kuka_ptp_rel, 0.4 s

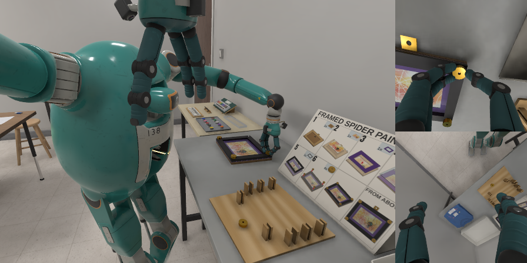R joints 95 80 -48 107 115 -115 -33, 370 -286 1195, 0 0 -100, 0 100 0, 126, tips 0 -75 146, 12 74 147, -12 74 147. L joints 44 71 -48 89 -103 77 -19, 445 419 803, 1 -1 -100, 72 -69 1, 16, tips 0 16 143, 12 -17 145, -12 -18 145. Torso joints 485. Base. Camera 529 -545 1264, -39 84 -37, 91 42 -1

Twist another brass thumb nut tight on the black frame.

R: PTP_REL {A1 0.02, A2 0.01, A3 0.02, A4 0.05, A5 0.03, A6 0.00, A7 0.06}
L: PTP_REL {A1 0.58, A2 0.69, A3 -1.44, A4 0.93, A5 0.12, A6 -0.91, A7 -21.01}
L: GRIP(0.7)
